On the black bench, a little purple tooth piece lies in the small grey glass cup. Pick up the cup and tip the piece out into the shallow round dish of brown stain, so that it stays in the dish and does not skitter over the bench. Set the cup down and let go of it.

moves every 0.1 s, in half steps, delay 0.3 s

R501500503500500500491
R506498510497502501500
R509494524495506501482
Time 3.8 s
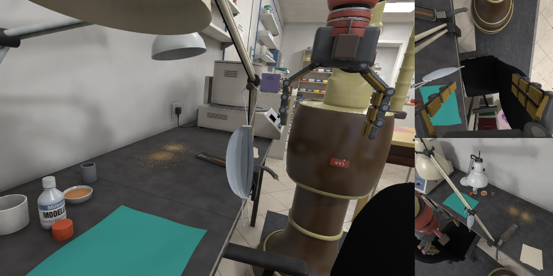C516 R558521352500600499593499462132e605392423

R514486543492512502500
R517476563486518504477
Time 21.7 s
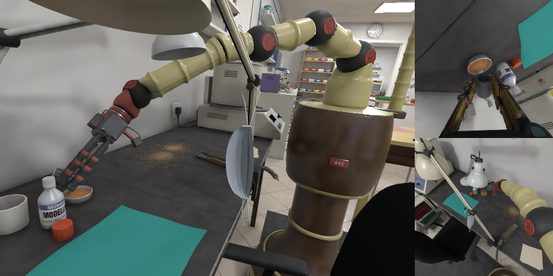C516 R424564367459565436563470429036e542475443

R510500503489494526500e521530512
R507500504488496525500
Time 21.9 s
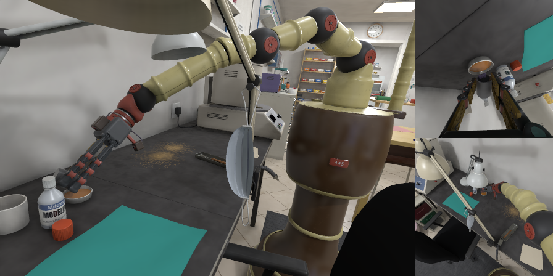C516 R425565367456561434569476431036e545478444

R507500504486498524500e523542513
R507500504487500518500e513532510
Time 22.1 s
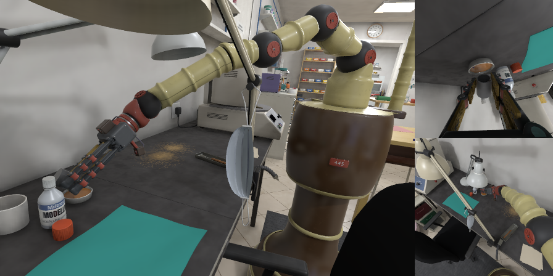C516 R426565367452555432573481434036e548480445

R505500503490500513500
hold
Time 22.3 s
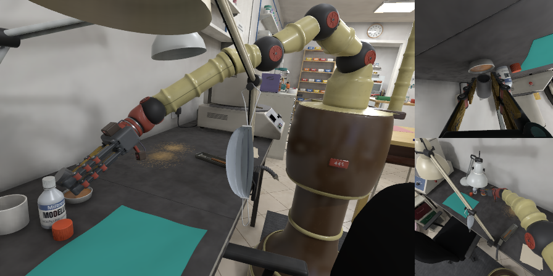C516 R426565367448548429575485435036e550484447

hold
hold
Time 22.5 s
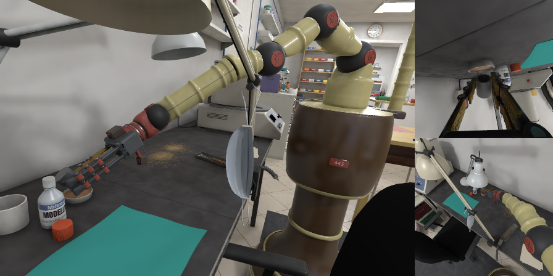C516 R426565368445542427575487436036e551487447

hold
R509494512495502497500
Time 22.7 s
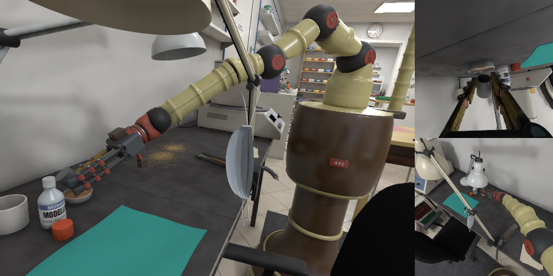C516 R427565368445540427576488436036e552488448

R516488525491504492500
R524488542484506484500
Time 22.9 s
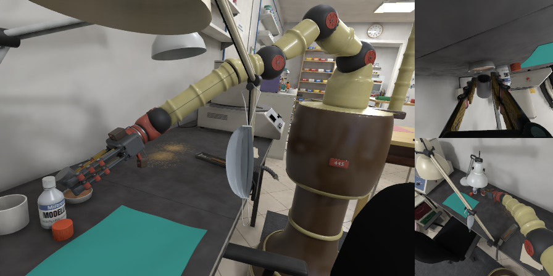C516 R427565368445540427576487436036e552488448

R530492552481506477500
R535498559477508473500
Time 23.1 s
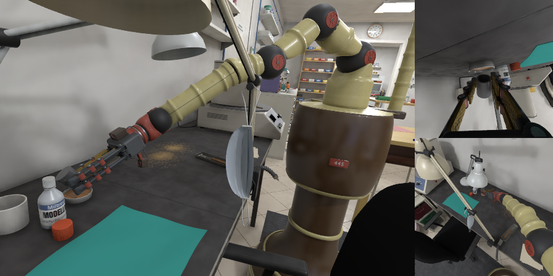C516 R428564370445539426574484435036e553486449

R535500559475510472500
R529500549473510471500
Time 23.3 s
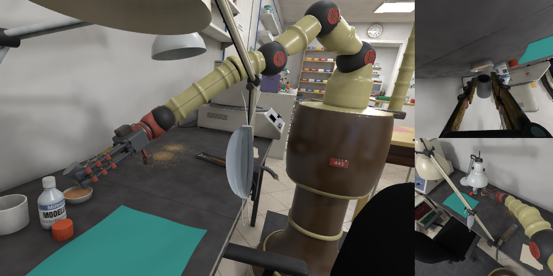C516 R431563375446538425571474435036e554483452

R522500538472510468500
R513500521468514456500
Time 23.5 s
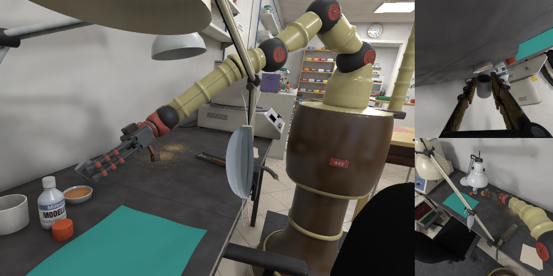C516 R434563381446537424566462435036e555480455

R507500508460522442500
R503500499450528427500
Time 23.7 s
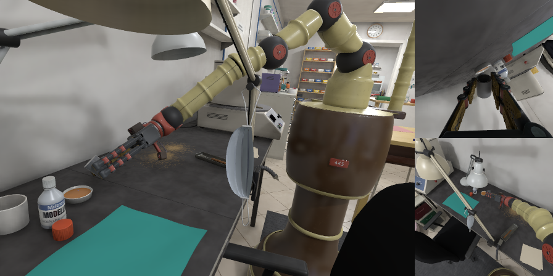C516 R436563385448535422559449437036e555478458

R503500499442532416500
R502498501439534409500
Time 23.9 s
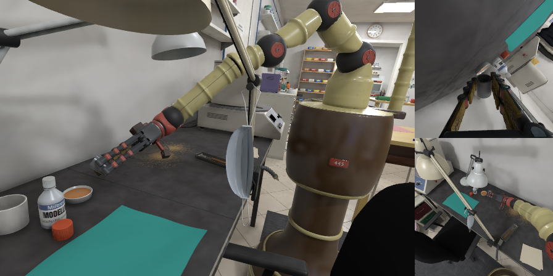C516 R437563386449534421543431442036e553476458

R503500502441534406500
R504500500441534406500
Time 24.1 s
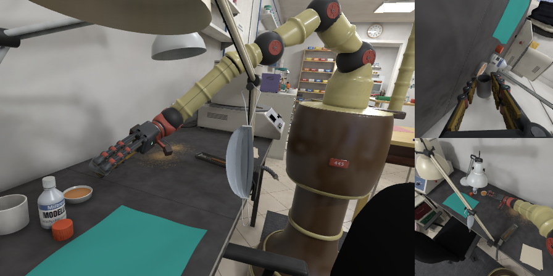C516 R437563386450533420515412455036e550475458

R502498501439532405500
R502500501439532405500
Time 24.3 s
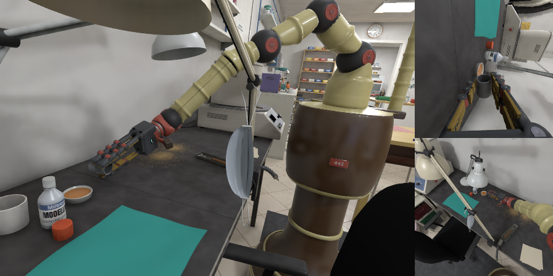C516 R437563386451532419480405475036e548473458

R502500501442530404500
R504498500448526414500
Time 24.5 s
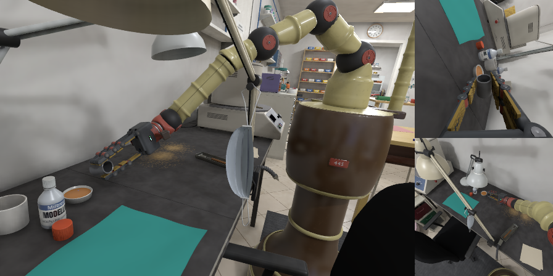C516 R437563386452530418449414498036e545472458

R503496502457522427500
R507500511467516444500
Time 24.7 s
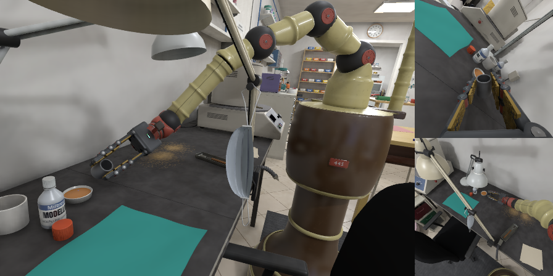C516 R437563386453529417425438521036e543471458

R511500520473510459500
R520506533479506469500
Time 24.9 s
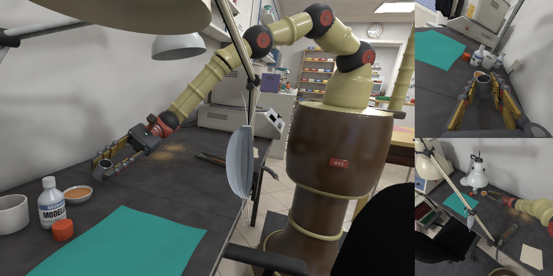C516 R437563386454528416414464535036e541471458

R523512536483504474500
R519522532486502480500
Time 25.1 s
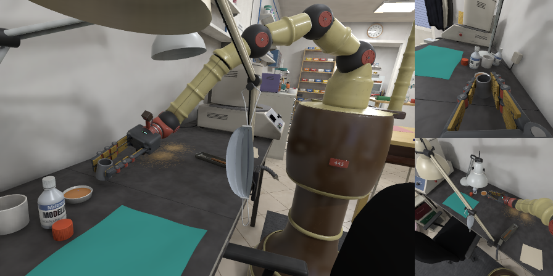C516 R438563388455527415411481541036e540470460

R514530520491502488500
R508528509494500494500
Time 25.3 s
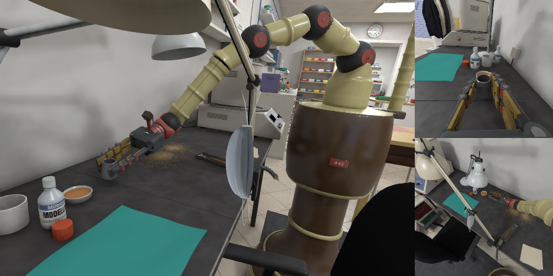C516 R440564391456525414410492544036e540470462

R504516505
R502508504500500500500
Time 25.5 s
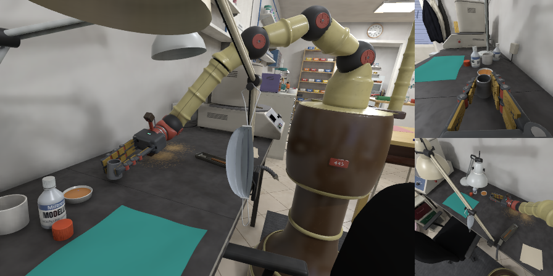C516 R441567393457524413410499544036e540473463

hold
hold
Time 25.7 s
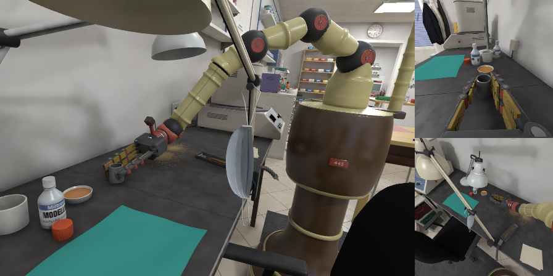C516 R441569394457523413410500544036e539475464

R502504501501500498516
hold
hold
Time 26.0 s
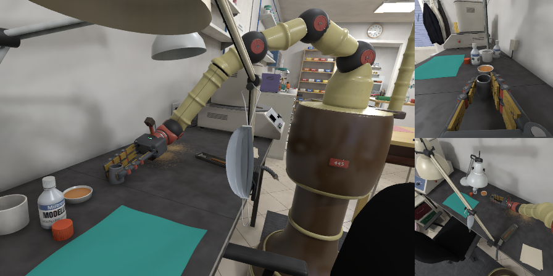C516 R441569394457524413410499544036e539475464

hold
hold
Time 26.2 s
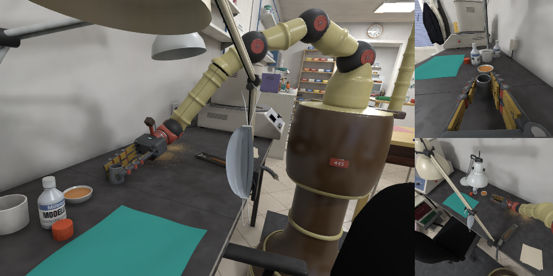C516 R441569394457524413410500544036e539475464

hold
hold
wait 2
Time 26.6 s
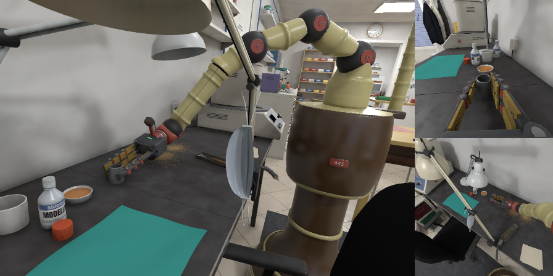C516 R441569394457524413410500544036e539475464

hold
hold
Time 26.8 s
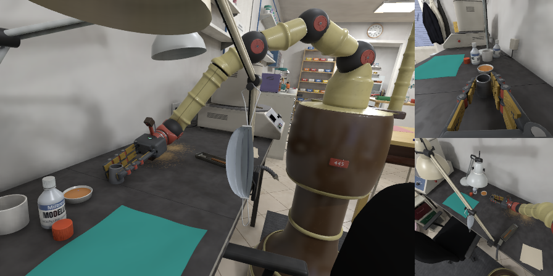C516 R441570394457524413410500544047e539475464

hold
R503498502500500500532
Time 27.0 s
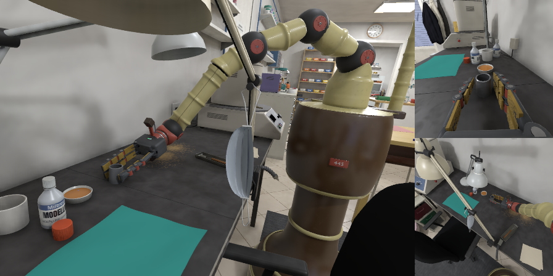C516 R441570394457524413410500544052e539475464

R509494512
R514488524
R521476540
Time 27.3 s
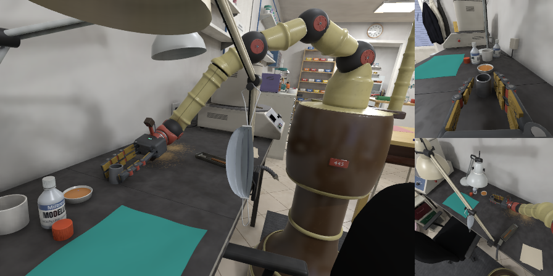C516 R441570394457524413410500544052e539475464

R527464550
R530446556
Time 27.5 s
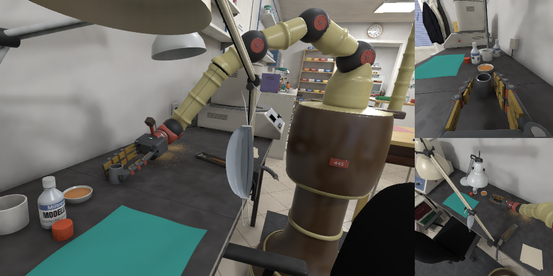C516 R442569396457524413410500544052e540473465

R530432556
R523426543
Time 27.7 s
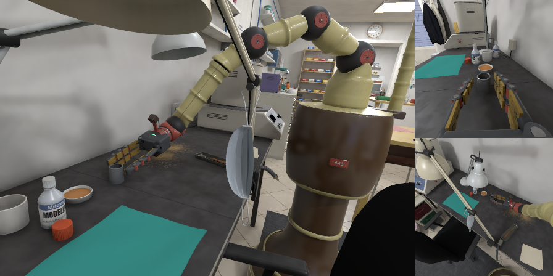C516 R445565401457524413411500545060e540468468

R516434532
R511448518
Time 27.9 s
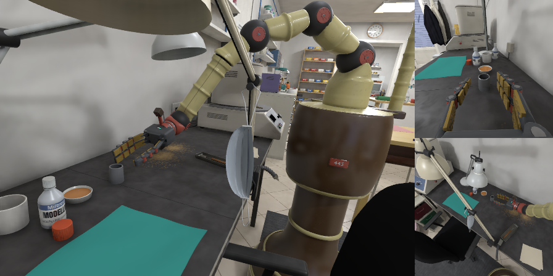C516 R448559406456524413411500545077e542460471

R507464511
R504482505
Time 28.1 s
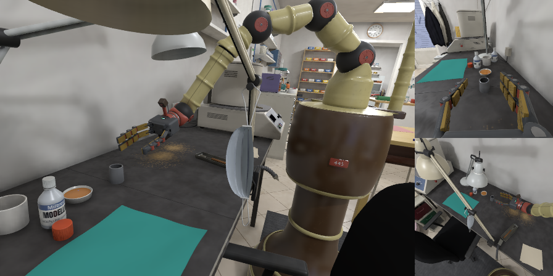C516 R449552410456524413411500545084e544453473

R502494501
hold
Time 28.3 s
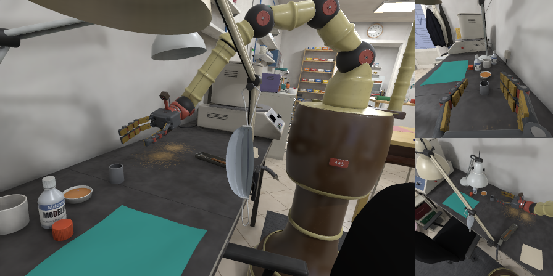C516 R450548411457525413411500545084e545450474

hold
hold
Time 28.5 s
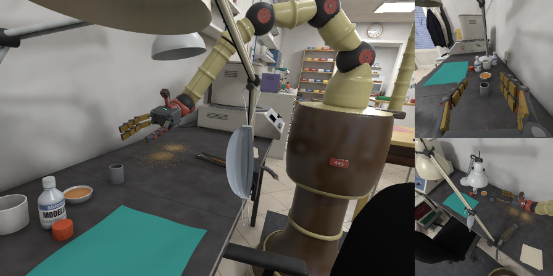C516 R450547411457525413410500544084e545449474

hold
hold
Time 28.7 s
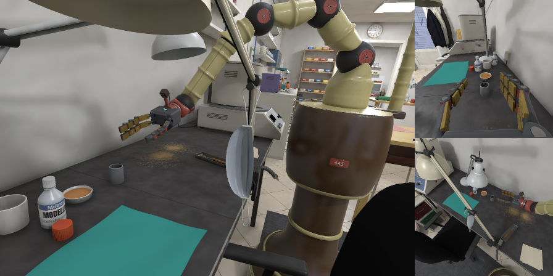C516 R450547411457525413410500544084e545449474

hold
hold
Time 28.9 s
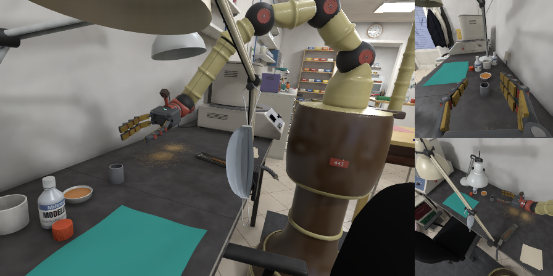C516 R450547411457525413410500544084e545449474

hold
hold
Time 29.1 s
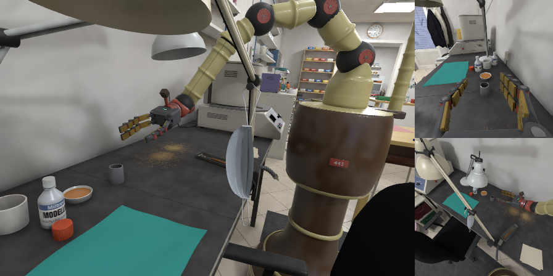C516 R450547411457524413410500544084e545449474

hold
hold
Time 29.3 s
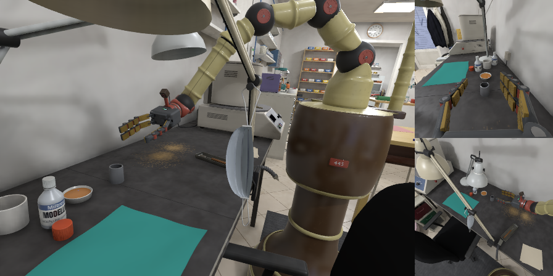C516 R450547411457524413410500544084e545449474

done
